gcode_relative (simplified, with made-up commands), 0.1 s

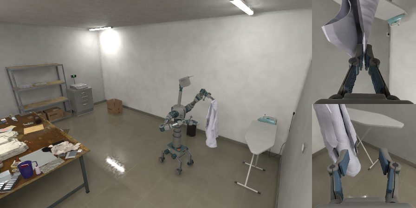R 505 -155 1118, 63 76 -17, 77 -64 -1, 58. L 565 136 1435, 62 54 -57, -65 76 1, 2. Base. Camera 1692 -2054 2205, -70 63 -34, 67 74 0

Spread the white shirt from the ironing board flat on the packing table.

T2 G91 G1 X0.0 Y0.0 Z0.0 A0.0 B0.0 C0.0 S2.5
